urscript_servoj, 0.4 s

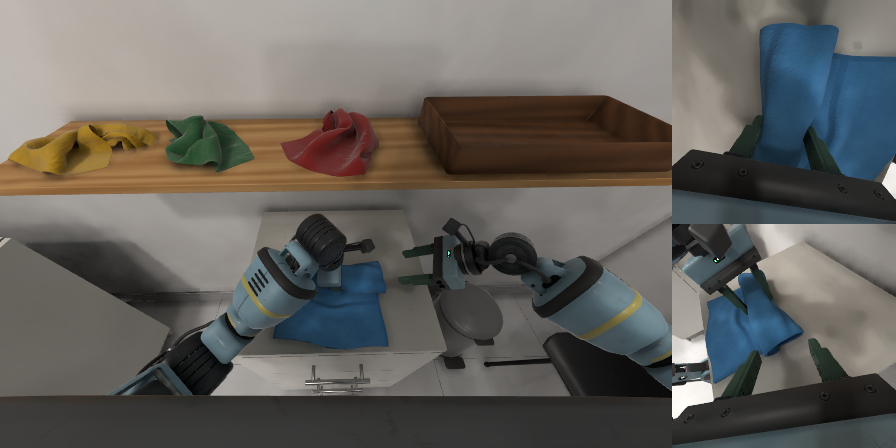R joints 52 54 -42 112 -92 51 -41, 471 -171 841, 23 74 -63, 95 -30 0, 66. L joints 56 1 -43 98 22 -106 -43, 472 -2 794, 17 -14 -98, -98 3 -18, 55. Torso joints 418. Base. Head 0 49. Camera 186 0 1323, 66 0 -75, 0 -100 0
servoj([0.9139, 0.9471, -0.7371, 1.9492, -1.6081, 0.8882, -0.7131]) # right
rq_move(101) # right
servoj([0.9752, 0.0255, -0.7588, 1.7176, 0.3785, -1.8464, -0.7452]) # left
rq_move(127) # left
set_torso([0.418])
set_base([0.000, 0.000, 0.0000])
set_head([0.0016, 0.8514])

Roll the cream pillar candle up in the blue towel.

servoj([0.9736, 0.0260, -0.7596, 1.7212, 0.3777, -1.8476, -0.7438]) # left
rq_move(149) # left
set_base([0.000, 0.000, -0.0001])
set_head([0.0023, 0.8494])
